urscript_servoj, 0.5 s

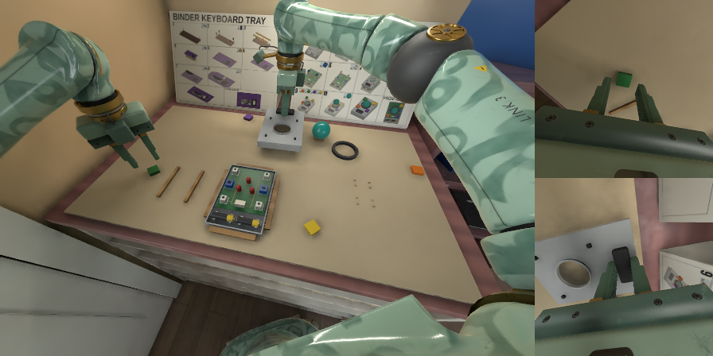R joints 116 19 -103 45 139 -110 -4, 692 -216 64, 0 0 -100, 90 -43 0, 22. L joints 96 31 -66 87 134 -139 -56, 588 182 57, -1 -1 -100, 32 -95 0, 38. Torso joints 188. Base. Head -16 51. Camera 210 -21 364, 60 -17 -78, -27 -96 0
servoj([2.0292, 0.3240, -1.7973, 0.7879, 2.4255, -1.9122, -0.0642]) # right
rq_move(204) # right
servoj([1.6757, 0.5480, -1.1463, 1.5100, 2.3317, -2.4220, -0.9793]) # left
rq_move(166) # left
set_torso([0.188])
set_base([0.000, 0.000, 0.0000])
set_head([-0.2770, 0.8931])

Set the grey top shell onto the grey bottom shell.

servoj([2.1149, 0.4199, -1.7595, 1.1024, 2.4685, -1.9685, -0.2425]) # right
rq_move(254) # right
servoj([1.6777, 0.5486, -1.1469, 1.5109, 2.3336, -2.4225, -0.9779]) # left
